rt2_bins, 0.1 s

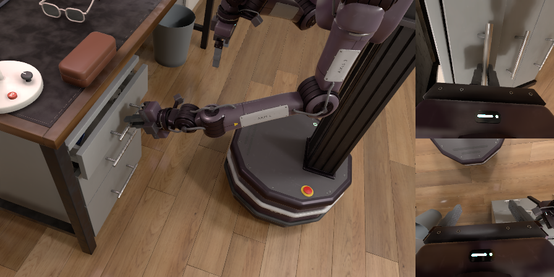R 368 71 175, 0 0 -100, 0 100 0, 110. L 566 337 23, 88 -1 -47, -47 0 -88, 12. Camera 228 968 802, 9 -65 -76, -95 -29 13

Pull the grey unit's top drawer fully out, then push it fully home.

0 128 128 128 128 128 128 0 133 128 128 128 128 128 255
